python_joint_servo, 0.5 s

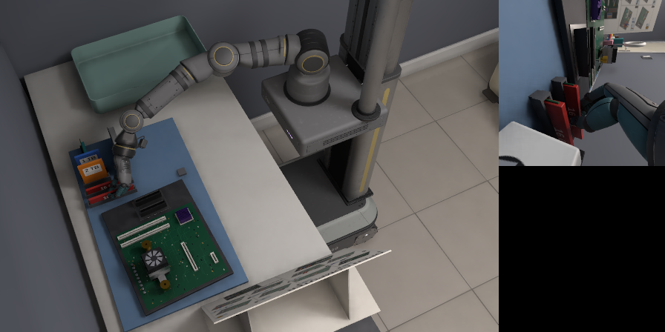R joints 20 82 56 42 -11 35 -118, 735 91 43, 67 -2 -74, 3 100 0, 2, tips 13 30 105, 20 45 105, 5 45 105. Torso joints 515. Base. Camera 723 1065 1398, -23 -54 -81, -91 42 -2
arm.servo_j([0.353, 1.427, 0.980, 0.733, -0.189, 0.618, -2.064])
arm.gripper.move(0.002)
arm.move_thumb(0.013, 0.030, 0.105)
arm.move_index(0.020, 0.045, 0.105)
arm.move_middle(0.005, 0.045, 0.105)
torso.move(0.515)
base.move(0.000, 0.000, 0.000)

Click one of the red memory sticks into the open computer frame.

arm.servo_j([0.319, 1.248, 0.946, 0.922, -0.191, 0.550, -1.905])
arm.gripper.move(0.000)
arm.move_thumb(0.015, 0.045, 0.100)
arm.move_index(0.019, 0.040, 0.103)
arm.move_middle(0.004, 0.037, 0.101)
